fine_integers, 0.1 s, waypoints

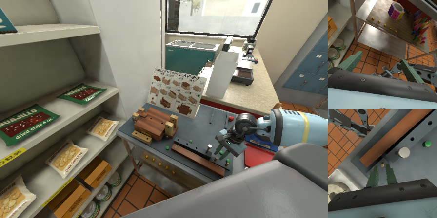R 298 -360 891, -7 26 -96, 97 26 0, 20. L 188 209 778, 47 -57 -67, -63 -75 20, 110. Base. Head -17 41. Camera 131 -24 1421, 72 -21 -66, -28 -96 0
29773,-36000,89145,-17807,-23119,-2361,2037,18791,20920,77780,24084,-7628,9394,11000,0,0,0,-2882,7217

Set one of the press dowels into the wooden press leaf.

29738,-35758,86954,-17868,-23180,-2335,2037,18866,20942,77764,24084,-7628,9394,11000,-8,7,2,-2917,7217
